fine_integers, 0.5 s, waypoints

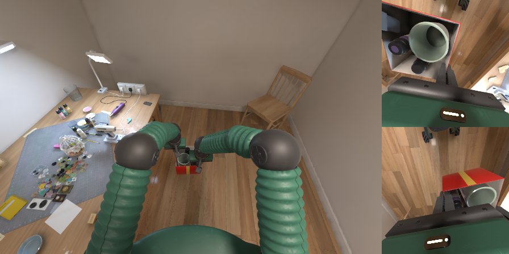R 519 -46 1019, 23 1 -97, -4 100 0, 2. L 593 84 1017, 22 1 -98, -3 100 0, 2. Base. Head 0 48. Camera 114 1 1767, 67 0 -75, 0 -100 0
51877,-4610,101879,-525,29101,37,241,59251,8426,101674,-483,29204,59,246,0,0,0,14,8379

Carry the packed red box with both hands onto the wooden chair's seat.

51818,-4570,101943,-593,29146,39,20,59247,8368,101752,-508,29144,72,3,15992,-4541,-170,12,8379
